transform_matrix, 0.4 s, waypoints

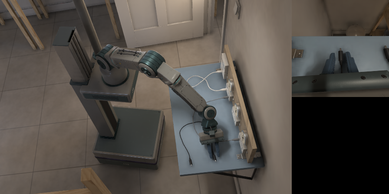R 654 -411 22, 22 -64 -73, -94 -33 0, 25. Camera 632 -1037 1503, -21 52 -83, 97 17 -14
matrix: 0.244 -0.944 0.223 0.654 -0.689 -0.331 -0.645 -0.411 0.682 0.004 -0.731 0.022; gripper: 0.025

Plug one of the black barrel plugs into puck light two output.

matrix: 0.244 -0.943 0.226 0.657 -0.688 -0.333 -0.646 -0.415 0.684 0.003 -0.730 0.013
